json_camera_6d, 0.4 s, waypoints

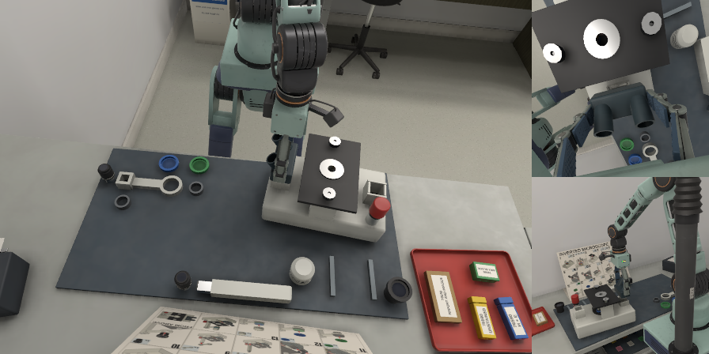R 40 -44 757, -5 56 83, -20 81 -56, 95. Base. Camera 767, 5 -56 -83
{"arm": {"position": [0.040, -0.044, 0.757], "rotation": [0.979, 0.189, -0.070, -0.196, 0.807, -0.558], "gripper": 0.095}, "base": [0.000, 0.000, 0.000]}

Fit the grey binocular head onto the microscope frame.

{"arm": {"position": [0.041, -0.041, 0.760], "rotation": [0.979, 0.194, -0.063, -0.196, 0.806, -0.559], "gripper": 0.084}, "base": [0.000, 0.000, 0.000]}
